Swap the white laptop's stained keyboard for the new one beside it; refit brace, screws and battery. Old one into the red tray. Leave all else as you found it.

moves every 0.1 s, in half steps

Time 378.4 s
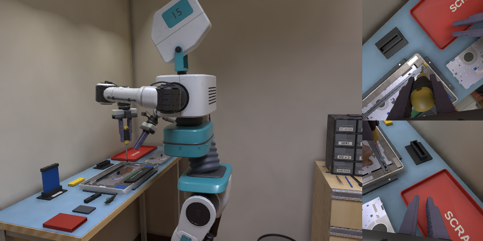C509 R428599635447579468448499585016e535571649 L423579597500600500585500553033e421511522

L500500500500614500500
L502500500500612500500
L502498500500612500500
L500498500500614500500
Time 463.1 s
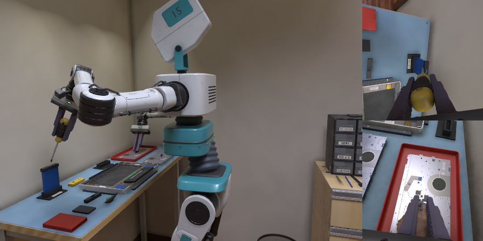C509 R425609663482584449406500533016e504546663 L381551495454587520412452506033e443516417

R513450491
R531448484
R558464466
R579482451
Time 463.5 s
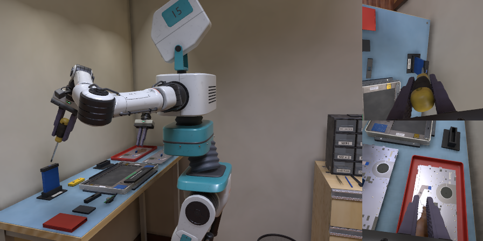C509 R434600657482584449406499533016e515542668 L381551495454587520412452506033e443516417

R591490442
R592492440
R592492438498500500500
R592494440
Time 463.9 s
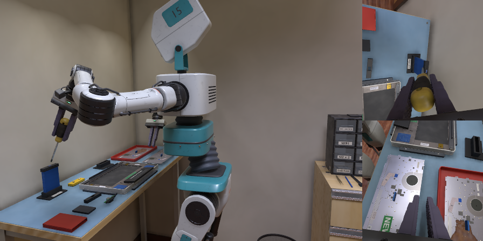C509 R455598643482584450406499533016e538529671 L381551495454587520412452506033e443516417

R585502445
R573512451
R546524471
R519530489
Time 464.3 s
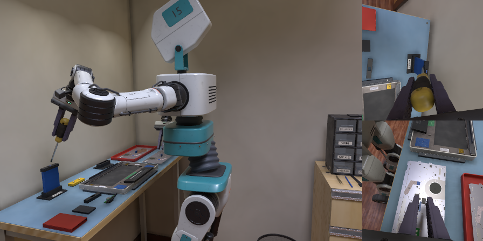C509 R468601635482584449406499533016e546509670 L381551494454587520412452506033e443516417

R504520498
hold
hold
R500510500
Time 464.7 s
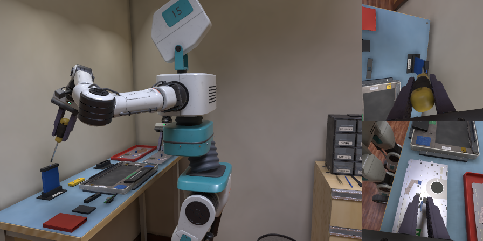C509 R468603635482584449406500533016e546510670 L381551494454587520412452506033e443516417

R500520500
R500526500
R500526500500502500500
R500522500
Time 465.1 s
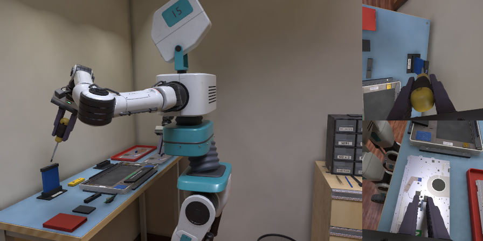C509 R468608635482584449406500533016e545514670 L381551495454587520412452506033e443516417

R500518500
R500510500
hold
hold
R500500502500500500484
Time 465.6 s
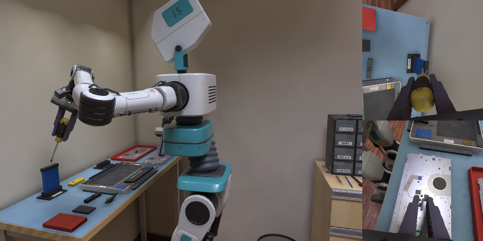C509 R468611635481584449406500534016e545516671 L381551495454587520412452506033e443516417

hold
hold
hold
hold
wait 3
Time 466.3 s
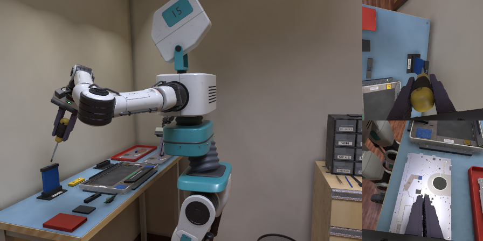C509 R468611635482584449406500534003e545516671 L381551495454587520412452506033e443516417

R500490500
R500478500
R500462500
R498450494
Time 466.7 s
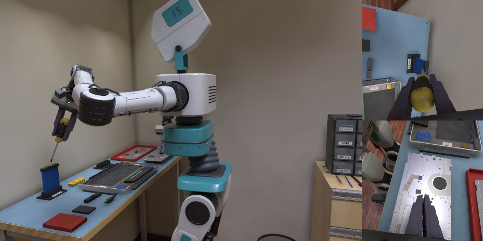C509 R468606635481584449406500534003e546512670 L381551495454587520412452506033e443516417

R487452477
R471462454
R458480430
R447492417
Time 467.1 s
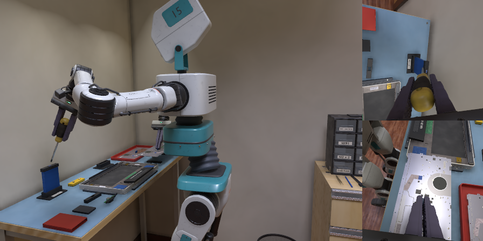C509 R462598625482584449406500534003e544516671 L381551495454587520412452506033e443516417

R442498411
R444498411
R444500411
R444500409
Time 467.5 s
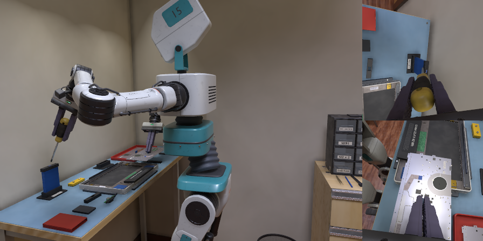C509 R450598605482584449406500534003e532541668 L381551495454587520412452506033e443516417

R444498409
R444498411
R444498411498498500500
R446498411
